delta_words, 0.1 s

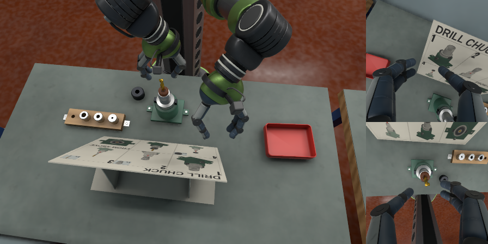R -77 512 360, -12 99 0, -99 -12 -1, 54, tips 0 -36 146, 12 35 147, -12 34 146. L 71 488 174, 3 86 -50, -99 -5 -16, 44, tips 0 32 145, 12 -30 147, -12 -30 147. Base. Camera 762, -3 93 38, 100 3 0

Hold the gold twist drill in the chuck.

R near 1 tipaway 0 open 1t500500500i500500500m500500500 L right 1 near 1 open 1t500500500i500500500m500500500 B500500500
